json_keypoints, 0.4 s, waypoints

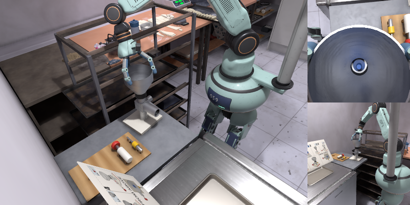R 467 -149 260, 0 42 -91, 84 -49 -23, 119, tips 0 -69 148, 57 33 147, -58 34 147. Base. Camera 850 489 743, -44 -62 -65, -78 62 -6
{"arm": {"points": [466.5, -199.6, 368.6, 408.1, -114.8, 275.8, 525.2, -182.6, 244.2], "thumb": [0.0, -69.0, 147.6], "index": [57.5, 33.5, 146.9], "middle": [-57.7, 33.8, 147.2]}, "base": [0.0, 0.0, 0.000]}

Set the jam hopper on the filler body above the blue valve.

{"arm": {"points": [466.2, -199.5, 363.7, 414.3, -118.5, 268.9, 518.9, -179.1, 241.0], "thumb": [0.0, -34.4, 147.6], "index": [11.4, 2.9, 138.8], "middle": [-13.7, 2.8, 140.2]}, "base": [-0.2, 0.0, 0.000]}
